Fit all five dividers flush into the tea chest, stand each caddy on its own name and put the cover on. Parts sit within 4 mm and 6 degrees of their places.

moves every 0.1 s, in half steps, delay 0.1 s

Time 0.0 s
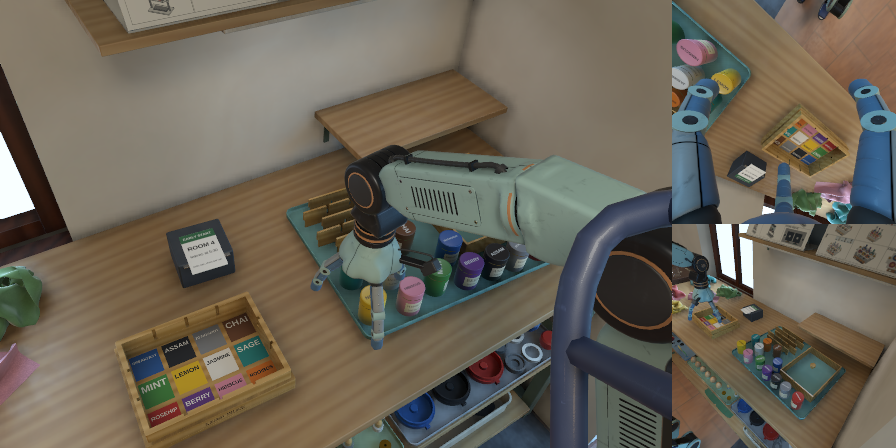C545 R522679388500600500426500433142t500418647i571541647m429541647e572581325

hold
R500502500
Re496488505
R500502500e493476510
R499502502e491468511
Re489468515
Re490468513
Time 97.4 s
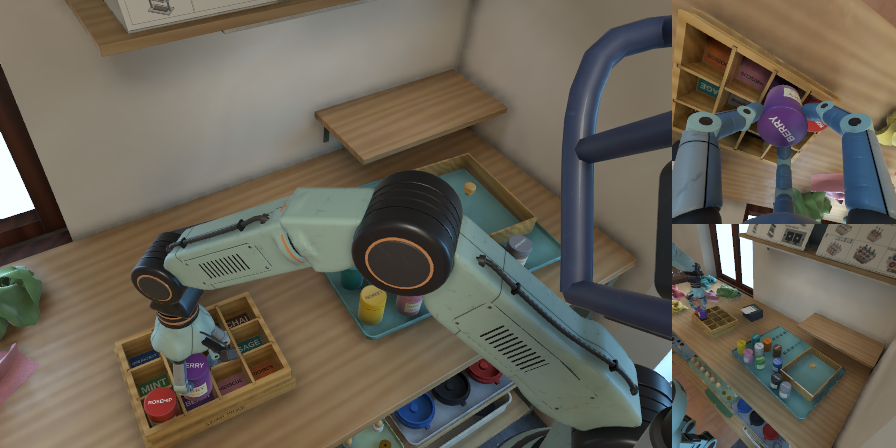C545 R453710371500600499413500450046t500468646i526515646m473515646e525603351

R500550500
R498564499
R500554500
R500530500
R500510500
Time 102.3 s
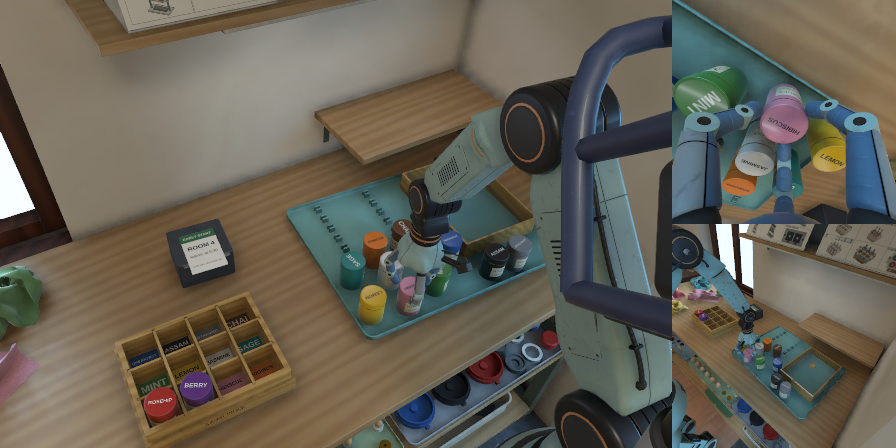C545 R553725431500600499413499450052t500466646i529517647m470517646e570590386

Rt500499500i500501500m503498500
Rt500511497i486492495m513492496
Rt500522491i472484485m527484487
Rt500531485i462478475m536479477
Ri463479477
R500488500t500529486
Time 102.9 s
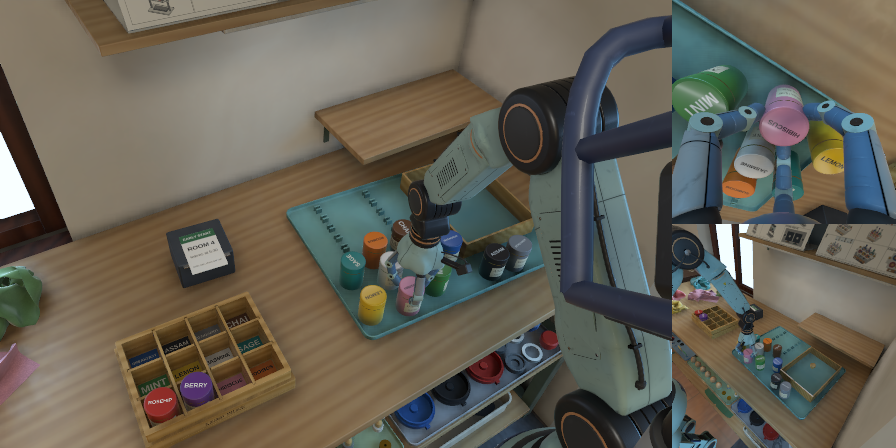C545 R553726431500600500413500450046t500469646i527516646m473515646e570590386

R500472500i464478477
R500446500
R498422499
R492408494
R480412486
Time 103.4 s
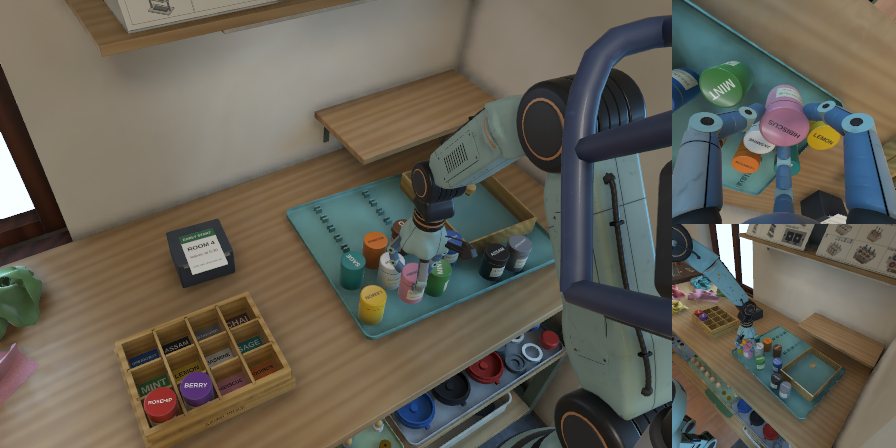C545 R552709431500600500413500450046t500469645i527516646m473515646e574582376

R451444469500502500500
R420474453500504500500m536481478
R408492445498504499500
R408498447498506499500
R408500445500506500500
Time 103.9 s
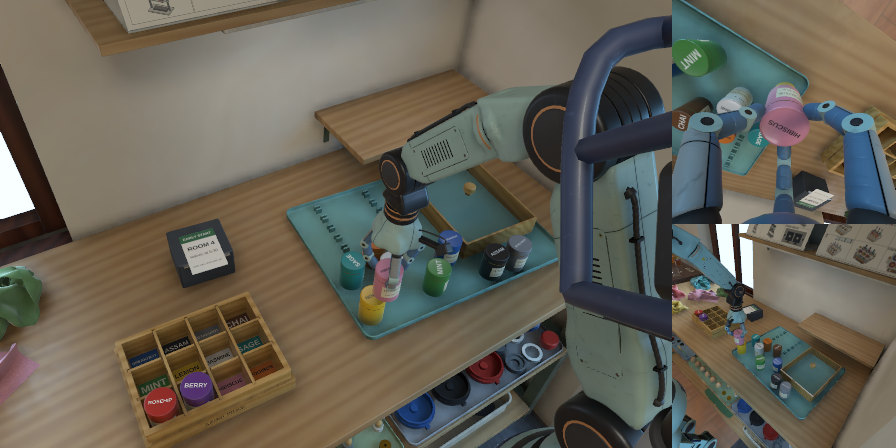C545 R533701419501600500411501454046t500469645i527516646m473516646e568578367

R408500445499506502500
R408500445499506502500
R408500447499506502500
R408500445499504502500
R410500446499504502500
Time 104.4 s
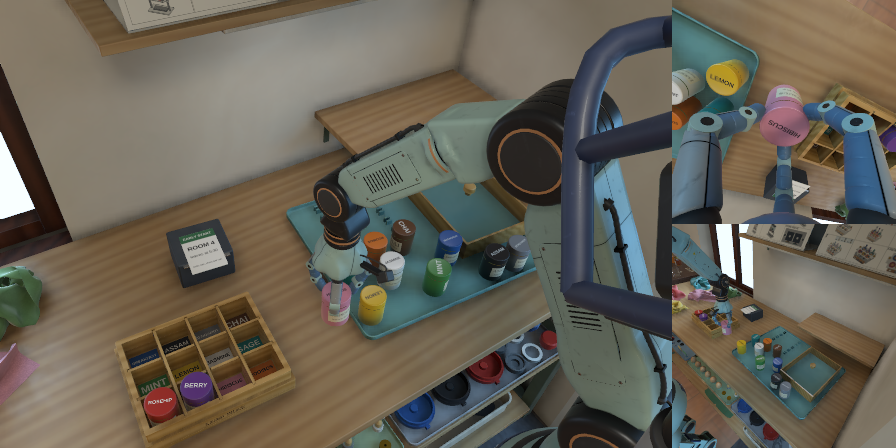C545 R508702404501600500409501458046t500469645i527516646m473516646e558580362

R408498445499506502500
R408500445497506501500
R408500447497506501500t500528487i465477477m536481478
R408500447499506502500
R416498449499506502500
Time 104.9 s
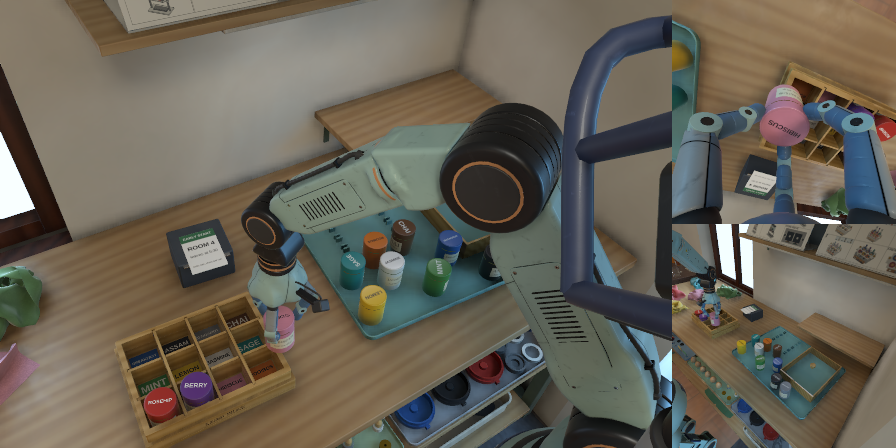C545 R483702389501600500407501464046t500469645i527515646m473516646e545586357

R419500450499504502500
R434502461499502502500
R448506470499502502500
R469510481
R488514492
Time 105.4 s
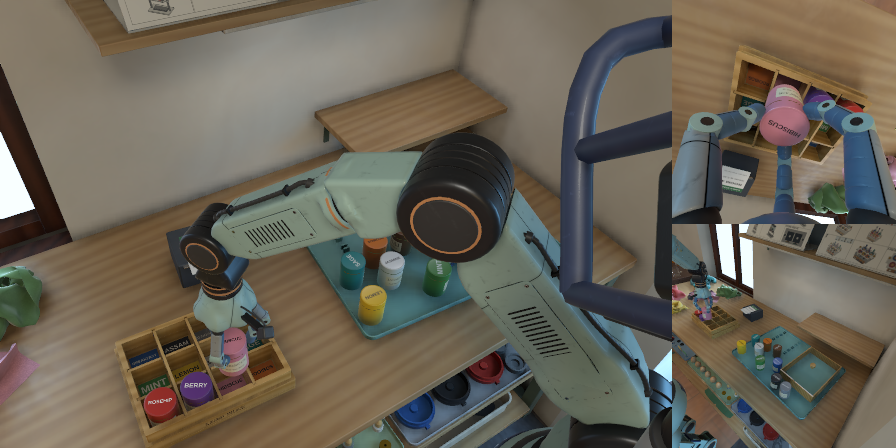C545 R467703379500600500406500466046t500469645i528515646m474516646e536592354

hold
R500502500
hold
hold
R500508500
R500518500
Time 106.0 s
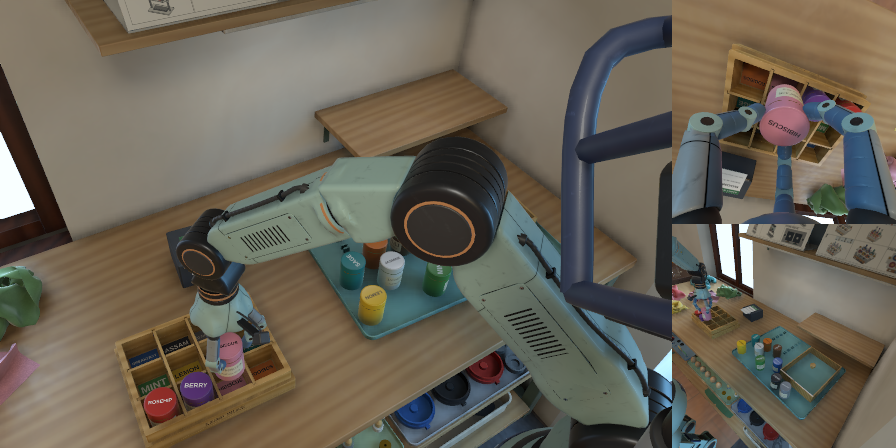C545 R467704379500600499406500466046t500469645i528515646m474516646e535593354

R502528501
R502534501
R500534500
R498536499
R500552500
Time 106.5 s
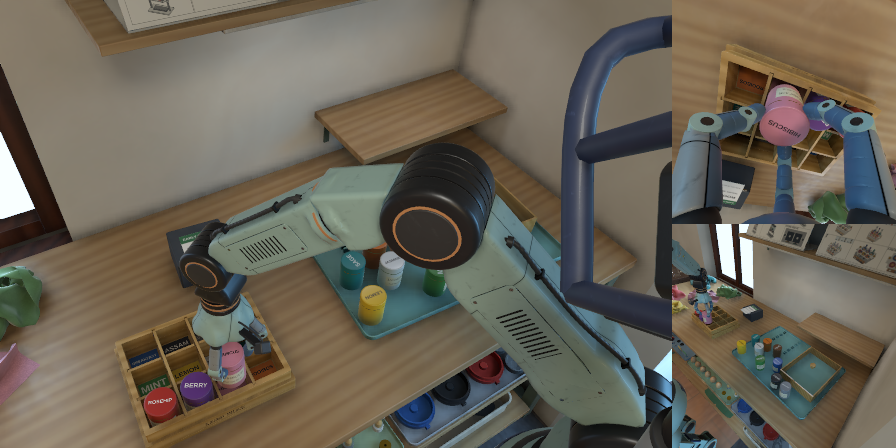C545 R467713379500600499406500466046t500469645i528515646m474516646e532597356

R500564500
R499552502
R499530502
R500510500
Ri464479478
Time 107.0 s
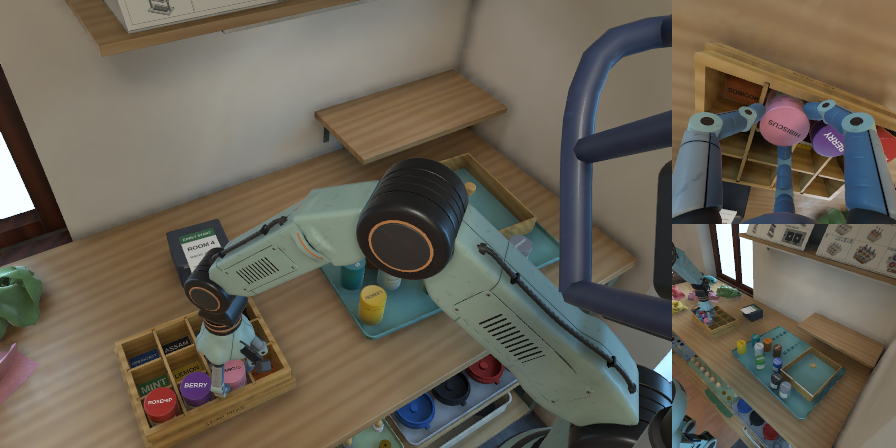C545 R467725379500600499406500466046t500469645i528515646m474516645e528603357

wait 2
Rt500515495i480488492m519489492
Rt500499500i500499500m501500500
Rt500498500i502501500m498501500
R500500500t500496500i503502500m497502500
R500490500t500494500i505503500m494503500
R503474503t500492500i506504500m493503500
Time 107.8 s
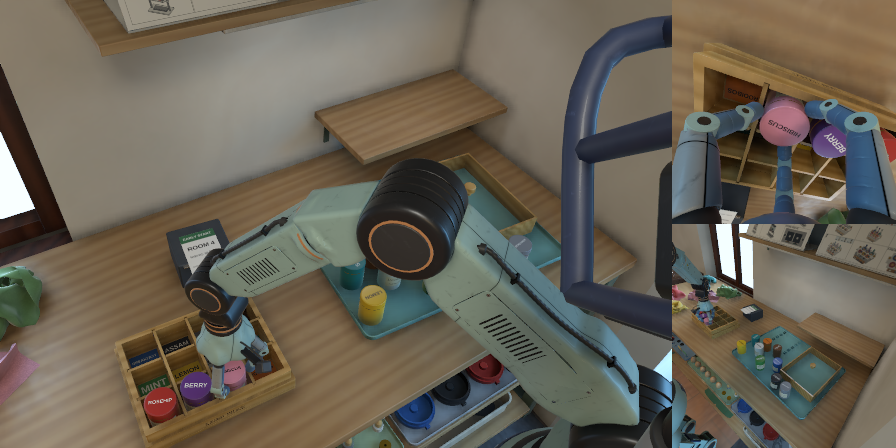C545 R467724379500600499406500466053t500466646i531517646m471518646e528603357

R516460518t500495501i504503501m495502501
R533454539i502502500
R552466563
R566486578
R571498585
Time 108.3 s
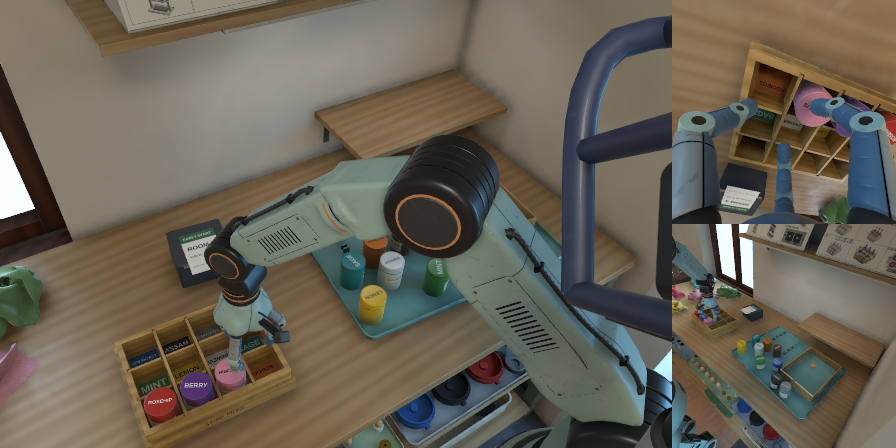C545 R475715389500600499406499466065t500459647i535520646m465520647e535596360

R569500586
R569500584
R572500588
R571500585503500499500
R572500588
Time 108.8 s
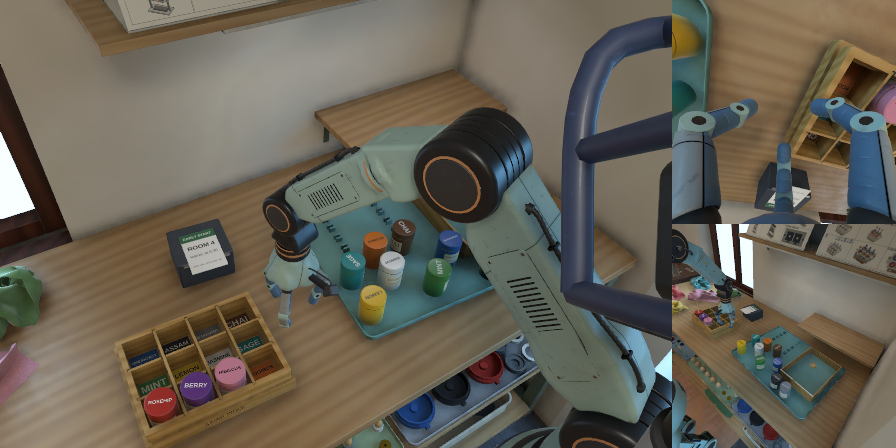C545 R494715413499600499406499466065t500459647i535520646m465520647e544594371

R570500587
R569500584
R571500585
R570500587
R570500587
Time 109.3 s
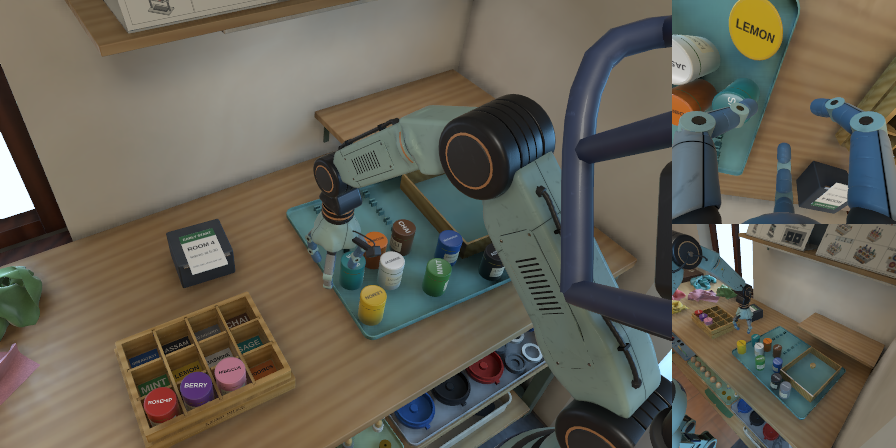C545 R513715437499600499406499466065t500459647i535520646m465520647e553596382

R569500584
R569500584
R564502577
R551508563
R537516545
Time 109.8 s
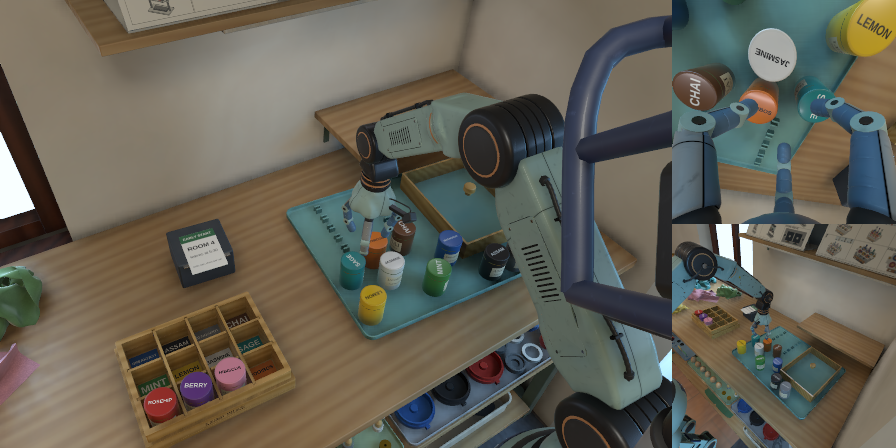C545 R532716460499600499406499466065t500459647i535520646m465520647e563603395

R522520525
R507520510
R501512503
hold
hold
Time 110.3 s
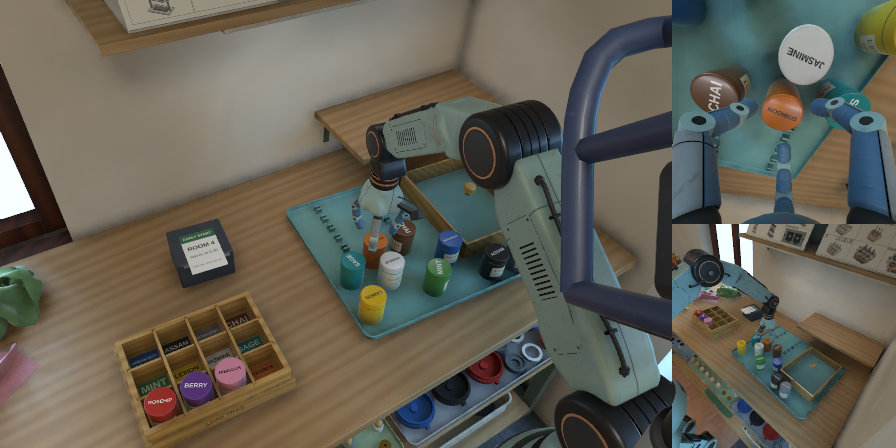C545 R535720463500600500406500466065t500459647i535520646m465520647e564607398

R503508499t500505500i496498500m504497500
R503518499
R502526501t500505500i496498500m505497500
R500526500t500505500i496498500m505497500
R500520500t500505500i496498500m505498500
R500512500t500505500i496498500m505498500
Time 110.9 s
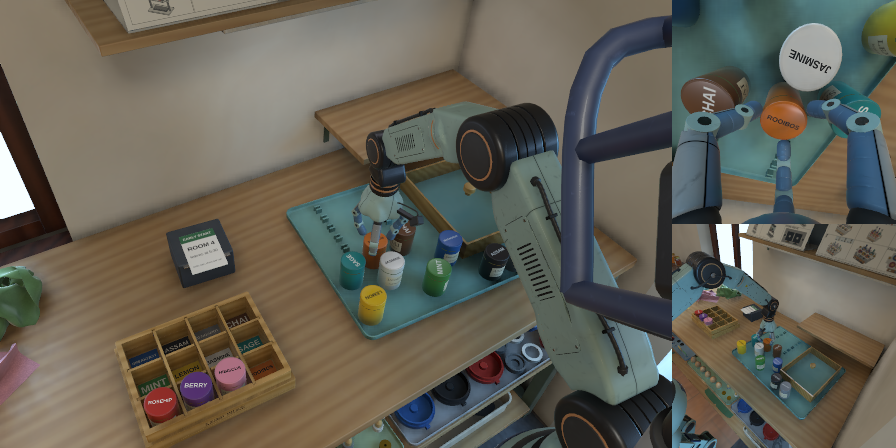C545 R535724463500600500406500466054t500465647i531518646m470517647e563609399

R500506500t500499500i499499500m501500500
Rt500512496i486492495m514491494
Rt500523490i472483486m528483485
Rt500532484i463478477m537478475
Rt500531485i464479478m536479477
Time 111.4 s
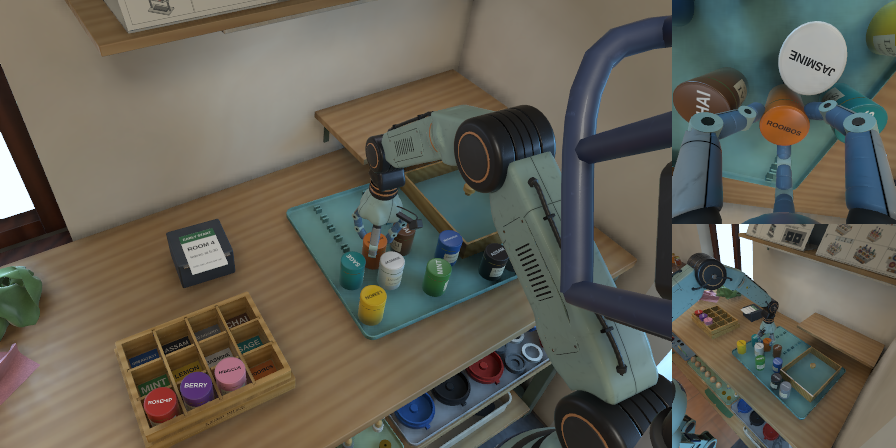C545 R535726463500600500406500466047t500469646i528516646m473516646e563610400

R500498500
R500486500
R500468500m535478477
R500442500
R499418497
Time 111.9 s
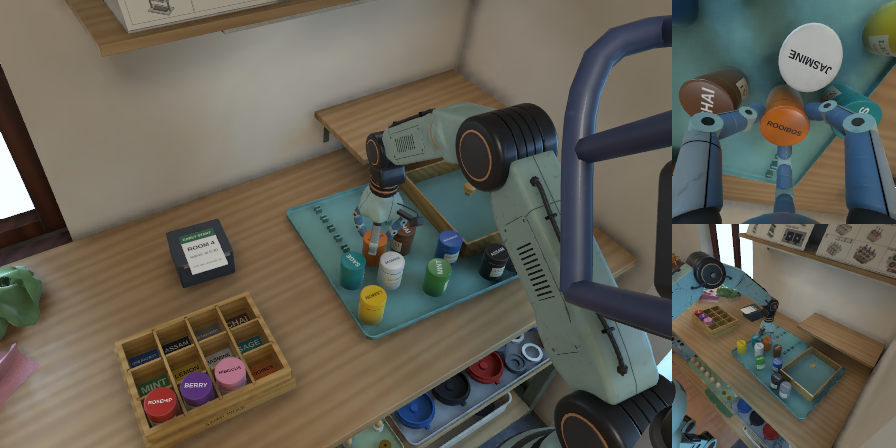C545 R535723463500600500406500466046t500470646i528517646m474516646e563608399

R492408488
R481416474
R462446448
R443478423
R435494411
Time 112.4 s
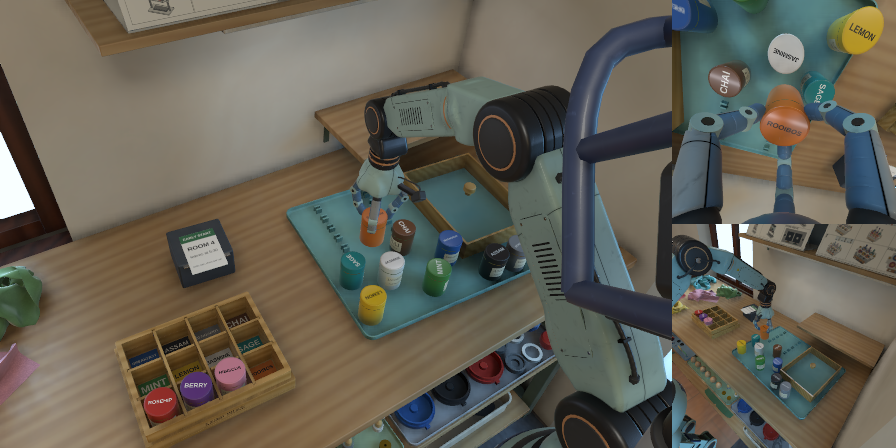C545 R531702457500600500406500466046t500469646i528517646m474516646e565596389

R434498408
R435498411
R435500411
R434500408
R435500411
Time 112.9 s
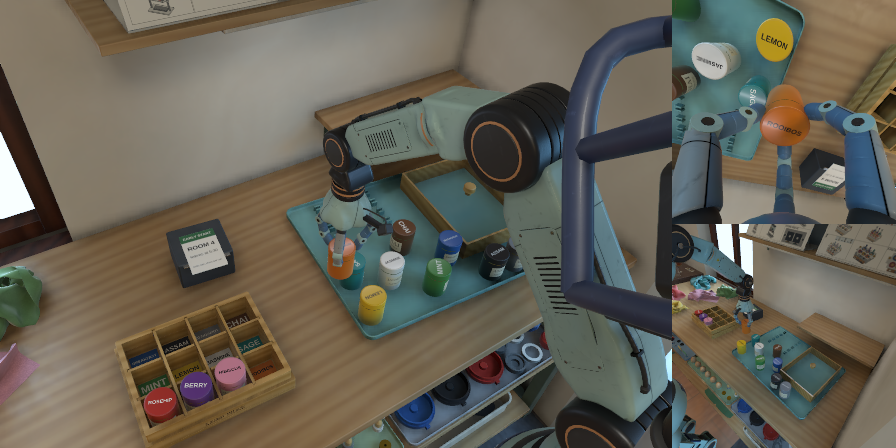C545 R513702433500600501406500466046t500469646i528517646m474516646e558589376

R435500411
R433500410
R436500414
R437500412
R437498412
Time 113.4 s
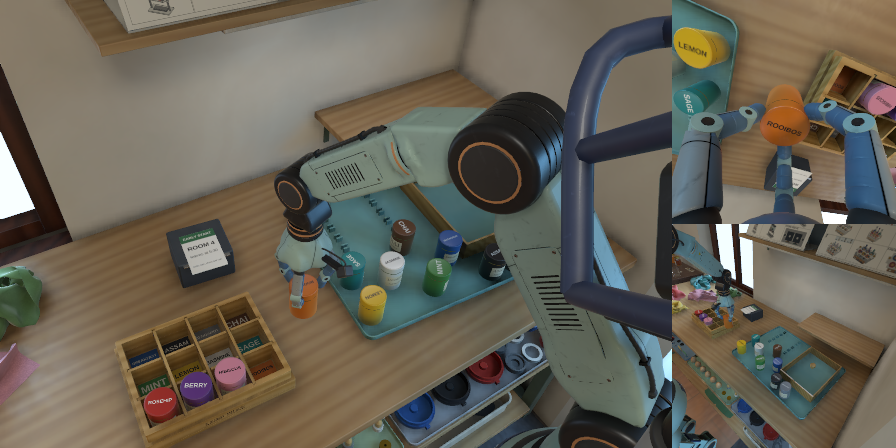C545 R494702406500600501406500466046t500469646i528517646m474516646e549586363

R442500421i465478478m534477478
R450502431
R463504450
R478510470
R492514490
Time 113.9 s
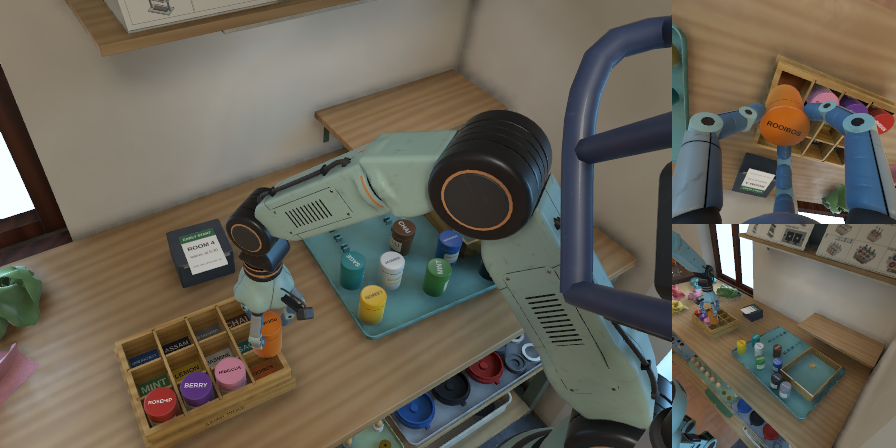C545 R481702388500600501406500466046t500469646i528517646m474515646e543587357

R497510497
hold
hold
R500508500
R500518500
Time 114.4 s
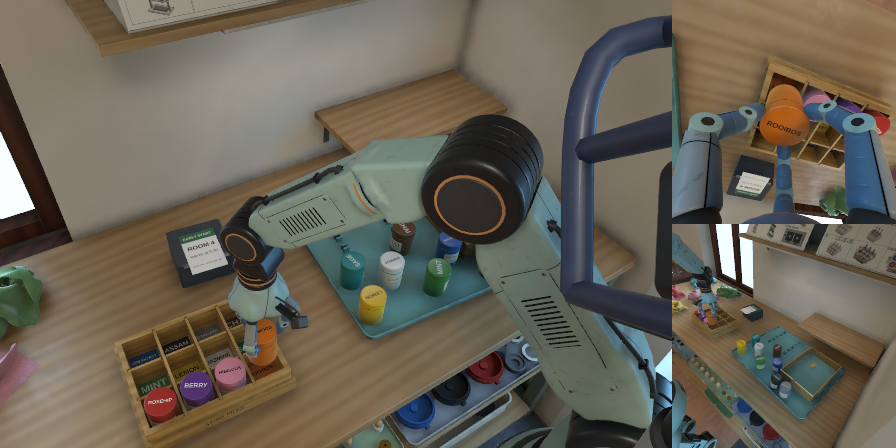C545 R480704387500600500406500466046t500469646i528517646m474515646e543588357

R500528500
R500534500
R500534500
R500536500
R500552500
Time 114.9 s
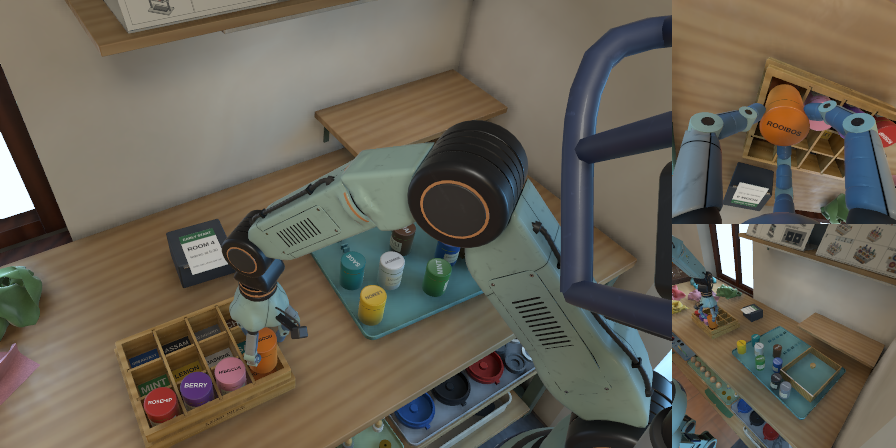C545 R480713387500600500406500466046t500469646i528517646m474515646e539592359

R500564500
R500552500
R500530500
R500514500
R500504500
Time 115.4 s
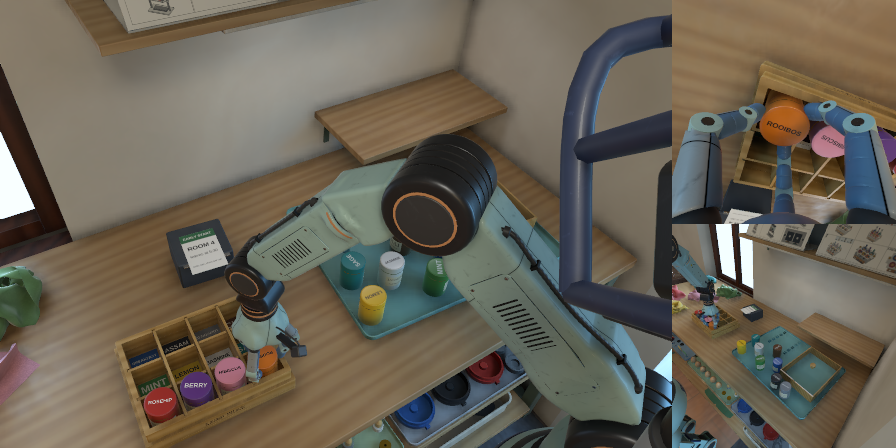C545 R480725387500600500406500466046t500469646i527517645m474515646e534598361

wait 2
Rt500516495i481488492m519487492
R500502500t500501500i499500500m501500500
Rt500498500i502501500m498501500
R500502500t500496500i503502500m497502500
R500492500t500493500i506503500m494503500
R501478503t500492500i507503500m493504500
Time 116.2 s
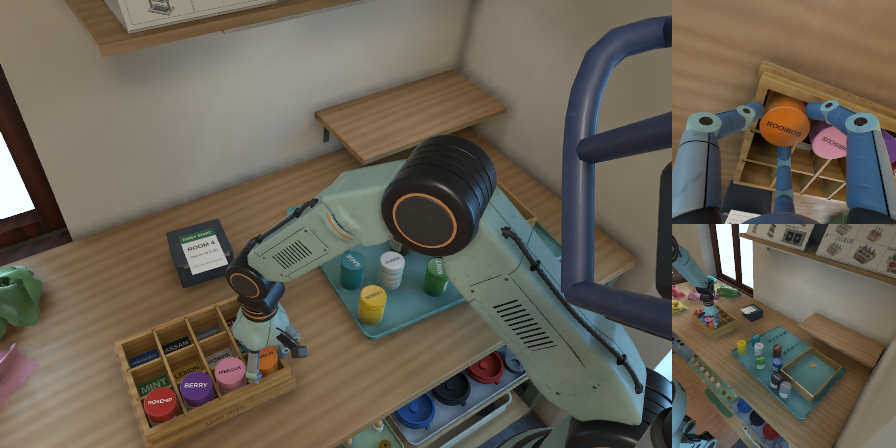C545 R480725387500600500406500466053t500466646i530518646m471517646e535597361

R511462514500502500500t500495500i504501500m495503500
R524454530500504500500
R537466554500512500500i500500501
R553484572498518499500
R558494581498520499500
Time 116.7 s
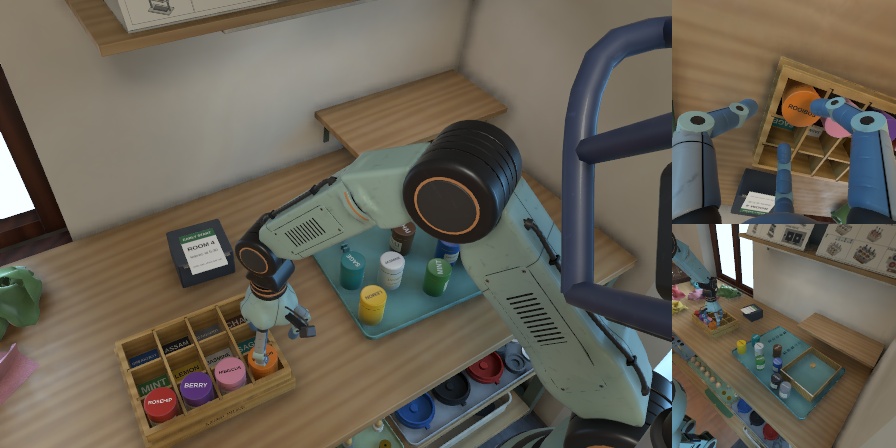C545 R486716396500600500404500472065t500460646i535520646m465521646e542592365

R559498584501522498500
R560500585501522498500
R558502581500522500500
R559500582502522501500
R559500584503522499500
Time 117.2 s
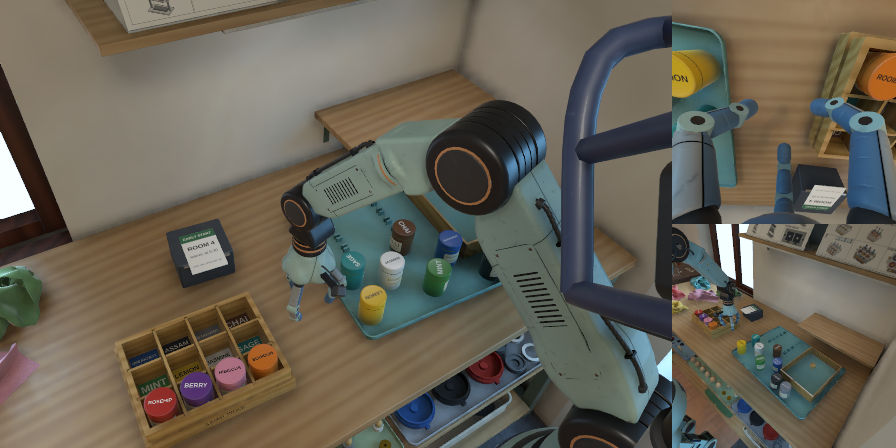C545 R502715418500600499400500492065t500460646i535520647m465521646e550593375

R559500582501522498500
R558500581500522500500
R555500578500520500500
R549502571501518498500
R539510555503514499500
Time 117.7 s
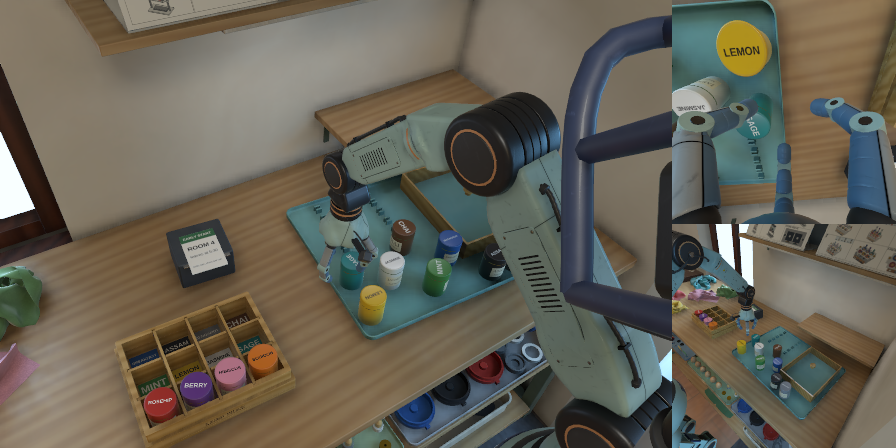C545 R518715440500600499401500512065t500460646i535520647m465521646e557597386

R526520538503508499500
R515520520
R506518507500502500500
hold
hold
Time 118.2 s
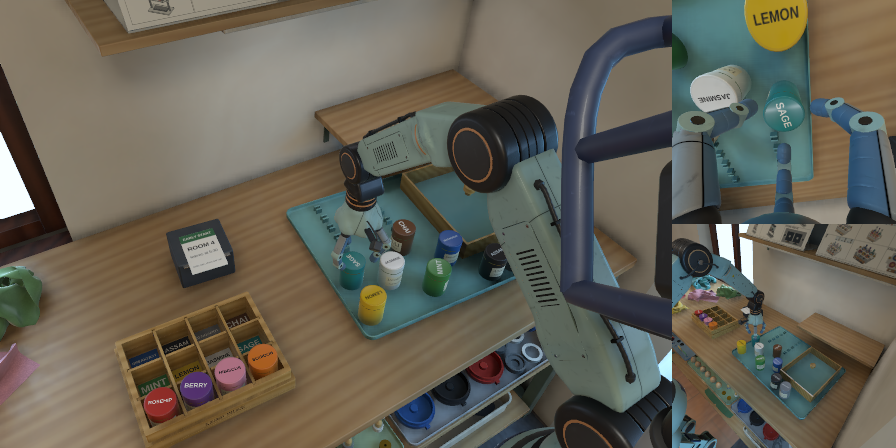C545 R523719447500600500402500518065t500460646i535520647m465521646e558601390

hold
R499508502t500504501i496497500m504498501
R498516504
R499524502t500504500i495497500m504497500
R498526499t500506500i495498500m505497500
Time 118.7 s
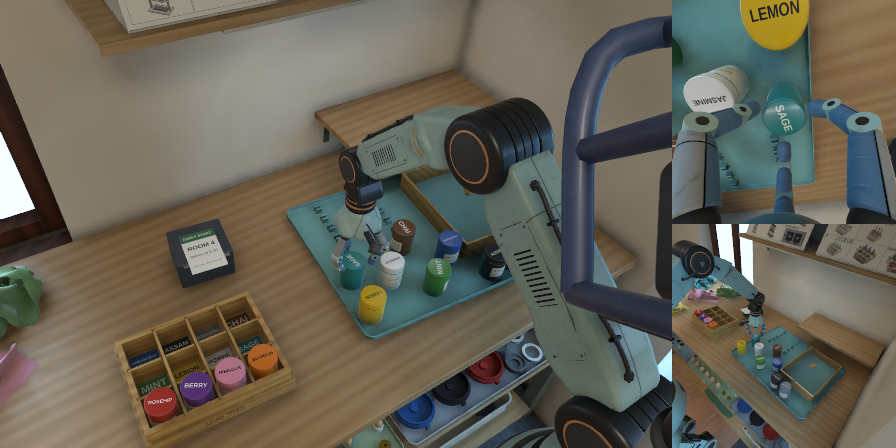C545 R523723448500600500402500518057t500463647i532518647m468519647e557603391

R498520499t500506500i495498500m505497500
R500512500t500505500i495497500m504497500
R500506500t500501500i499499500m501499500
Rt500512496i485491494m515491494
Rt500524490i471483485m529484485
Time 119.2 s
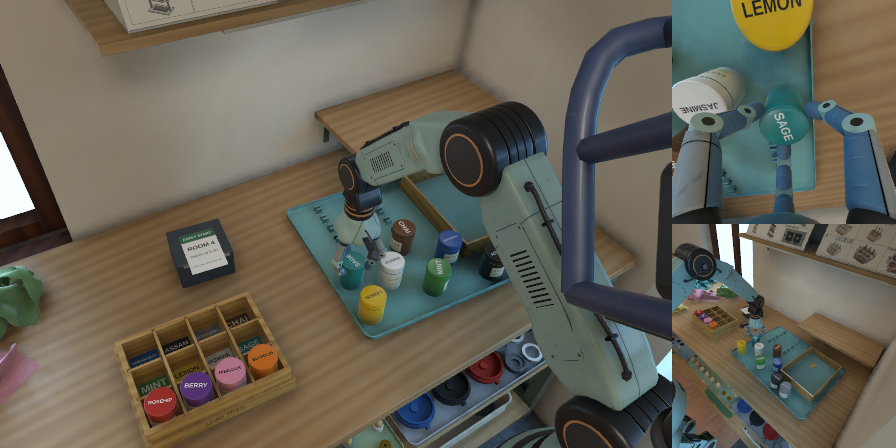C545 R523726448500600500402500518049t500468647i528516647m472516647e556604392

Rt500532484i462478475m538479475
Rt500531485i463478476m537479477
R500498500
R500486500
R500470500t500529486
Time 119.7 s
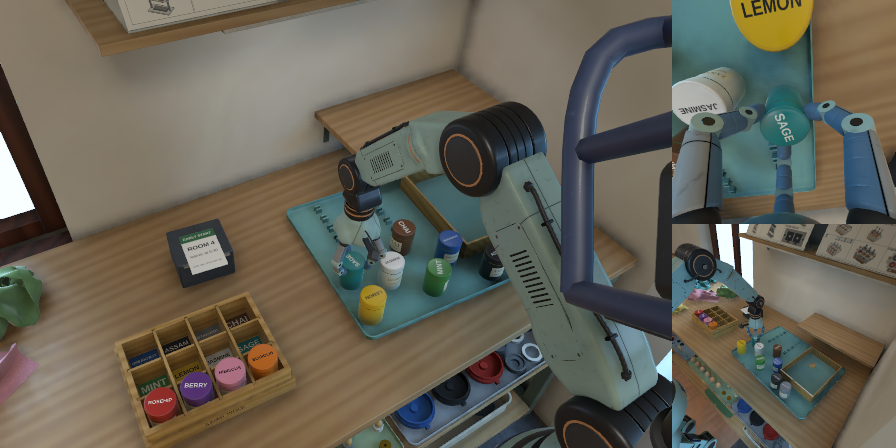C545 R523726448500600500402500518046t500470646i527516646m473516646e556604392

R500442500
R499420497
R492410490
R479414479
R454444457
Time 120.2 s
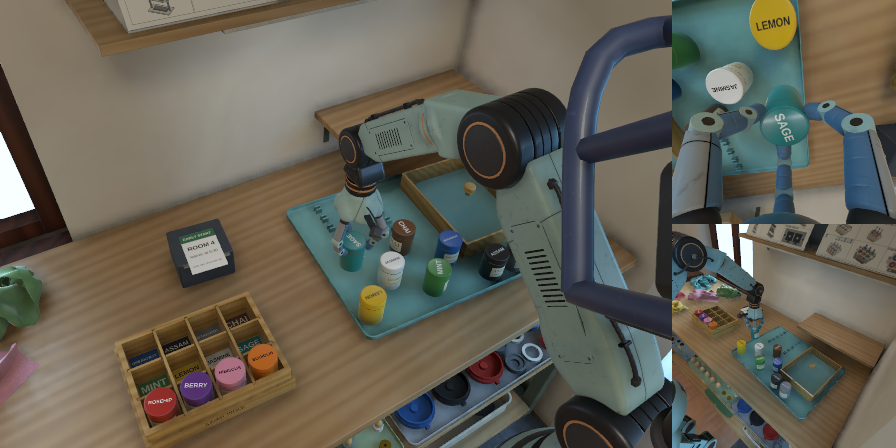C545 R520705446500600500402500518046t500470646i527516646m473516646e560594384

R430476435
R421496427
R419498426
R418500425
R418500423
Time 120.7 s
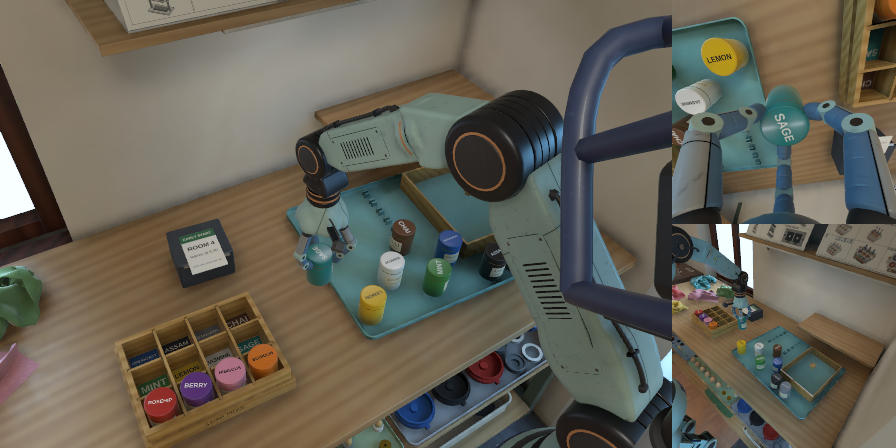C545 R500702427500600500402500518046t500470646i527516646m473516646e551591374

R420500424
R421498427
R422500429
R428500432
R441502442
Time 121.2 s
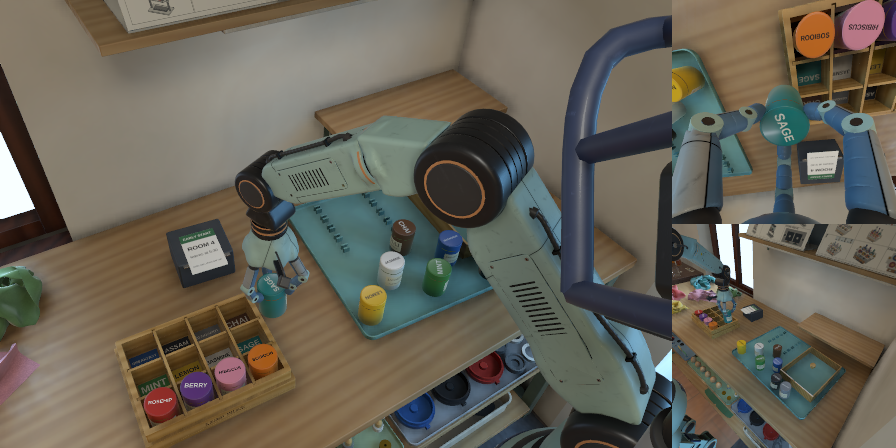C545 R479702407501600500402501518046t500470646i527516646m473516646e541593366

R455506458
R474510475
R489514491
R496510498
hold
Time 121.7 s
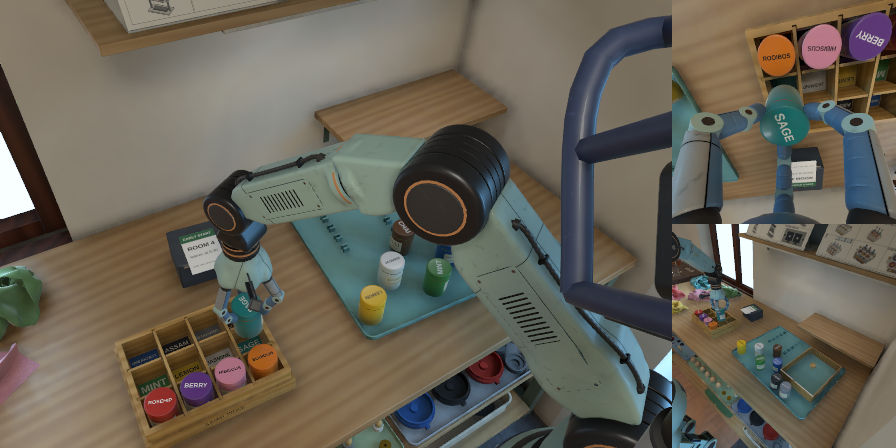C545 R472704400500600500402500518046t500470646i527516646m473516646e538596364

hold
hold
R502508501497498501500
R501516503
R501528503m536480478
R500534500
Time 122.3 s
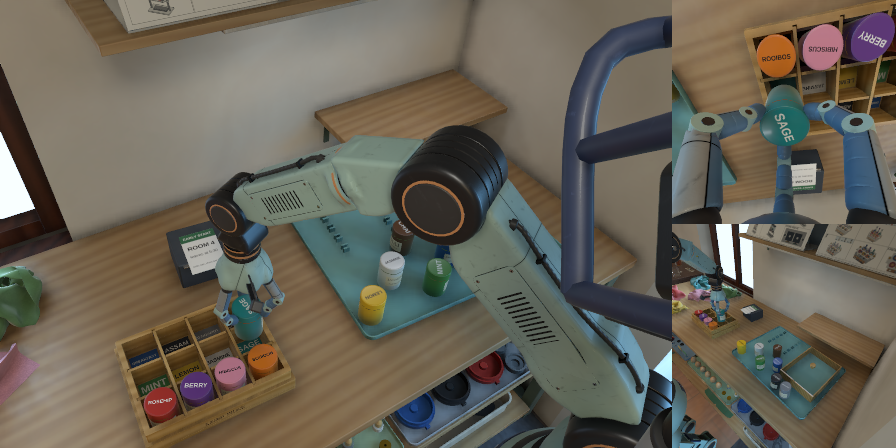C545 R472707401500600499402500517046t500470646i527516646m473516646e536597365

R500534500
R500536500
R500552500
R500564500
R500554500
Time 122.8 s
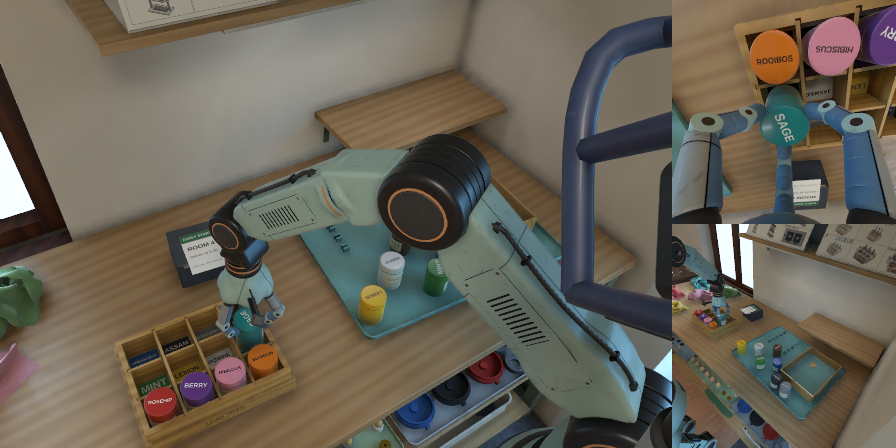C545 R473719401500600499402500517046t500470646i527516646m473516646e532604367

R500532500
hold
R503504499
hold
hold
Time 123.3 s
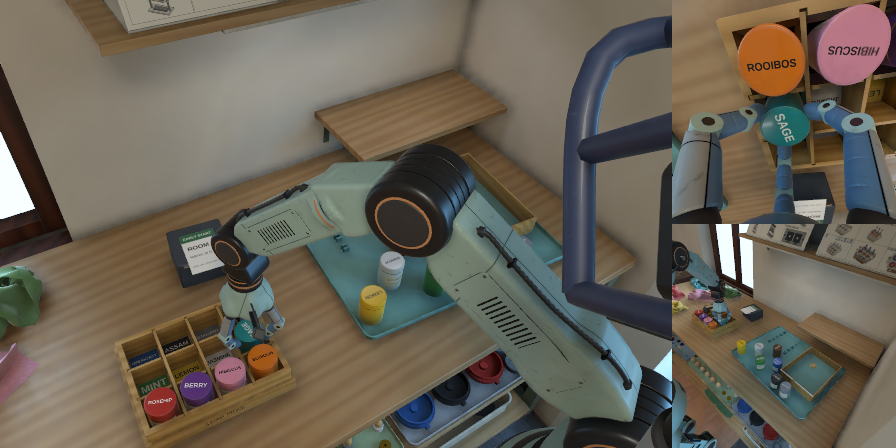C545 R473725401500600499402500517046t500470646i528516646m474516646e531606368

R500504500t500515495i479488491m520489492
R500502500t500500501i499500500m501500500
Rt500498500i502501500m498501500
R500500500t500496500i503502500m497502500
R500490500t500493499i506503500m494503500
R504476502t500492500i506503500m493503500
R523460513t500495500i504502500m495502500
R546454530500502500500
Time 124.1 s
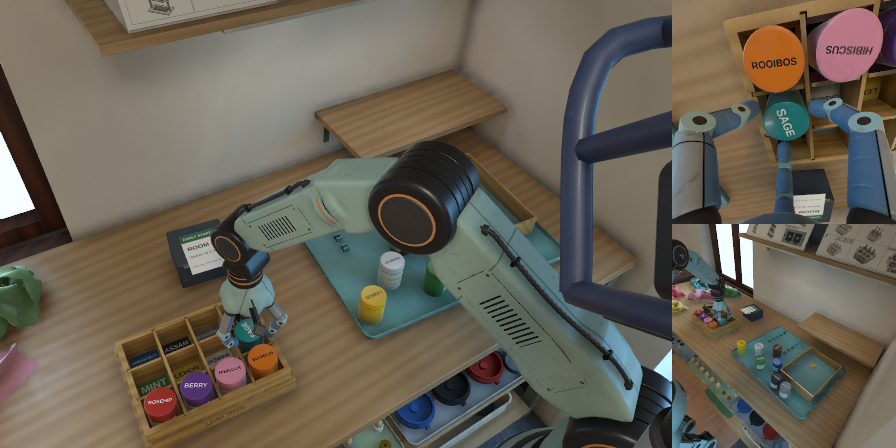C545 R473721401500600499401500517063t500461646i534520646m466520646e532604368

R571466548
R585486559500502500500
R594496565500504500500
R596500565501504498500
R593500562501504498500
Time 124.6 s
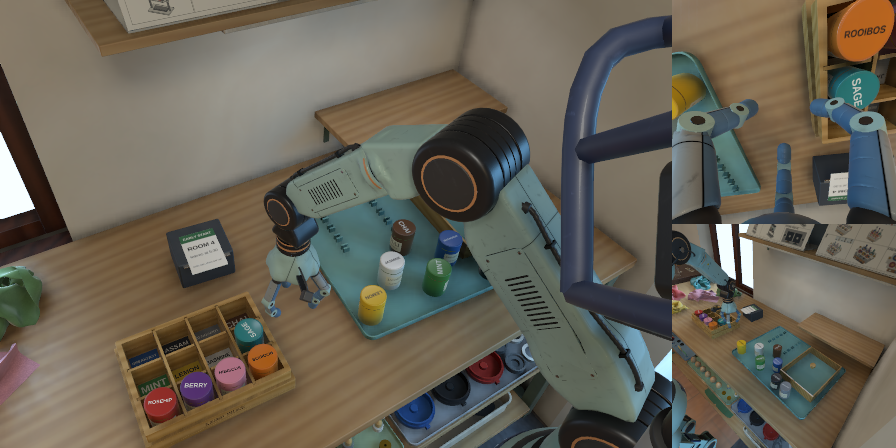C545 R497715417499600499402499520065t500460646i535520646m465520646e547595374

R593500562501504498500
R595500563501504498500
R593500562
R591500561501504498500
R593500562
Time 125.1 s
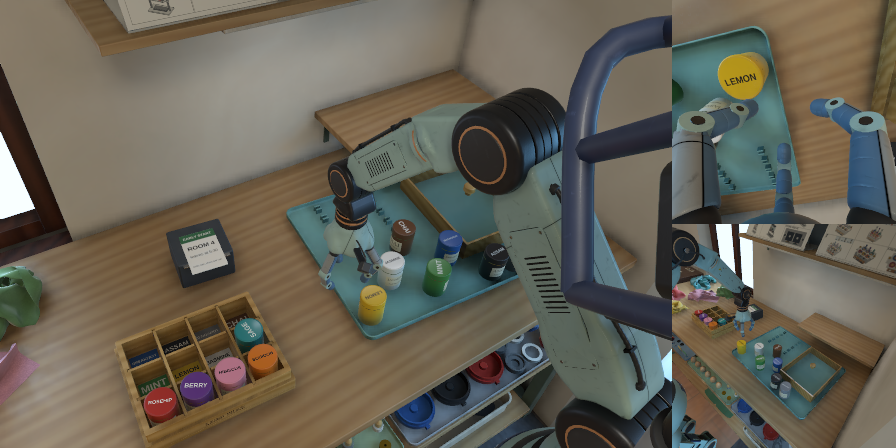C545 R522715434499600499403500523065t500460646i535520646m465520646e558593382

R591502561503504499500
R584502556
R569508547501502498500
R550514534
R528520520
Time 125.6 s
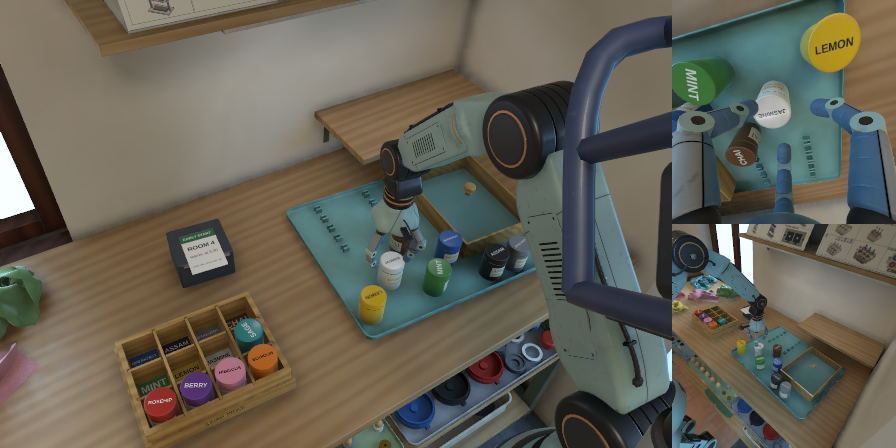C545 R542716447499600499403500526065t500460646i535520646m465520646e567594388

R510520507
R502512501
hold
hold
hold
R498508499t500504500i496498500m504498500
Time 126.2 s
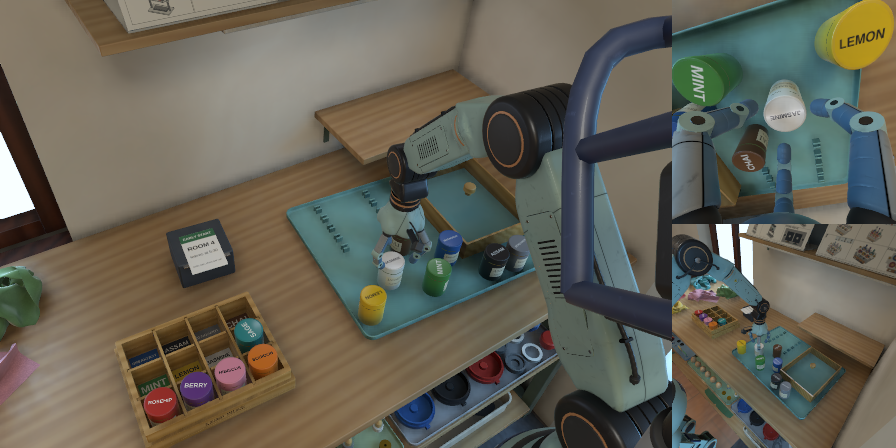C545 R544720449500600500403500526065t500460646i535520646m465520646e568596391

R498516499
R498524499i496498500
R498526499t500504500i496498500m503498500
R500520500i496498500m503498500
R500512500t500503500i496497500m503498500
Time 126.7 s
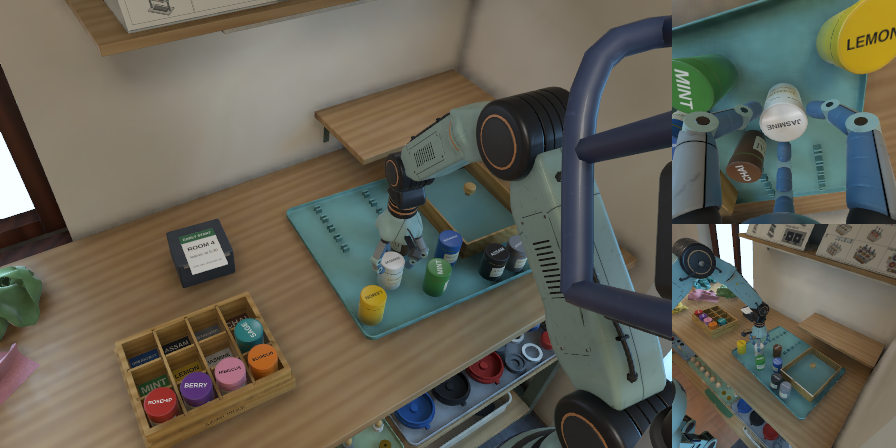C545 R544725449500600500403500526053t500466646i530517646m470518646e567599393

Rt500503500i496497500m503498500
R500502500t500498501i501500500m503498501
Rt500504499i493496498m506496499
Rt500517494i479488490m520488491
Rt500528488i466480481m532481481
R500498500t500531486i464479477m535480477
R500488500t500530486m535480478
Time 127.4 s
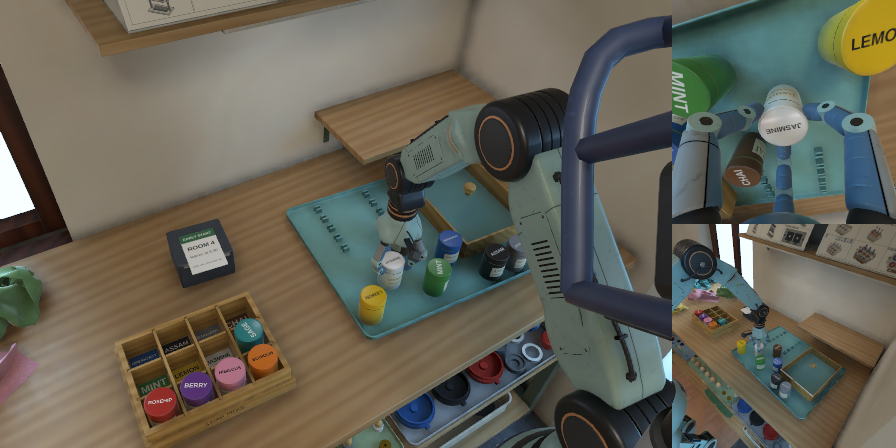C545 R544726449500600500403500526046t500468646i526515646m473515646e567599393

R500470500i465479478m534480479
R500444500
R498420499
R493410492
R479414484
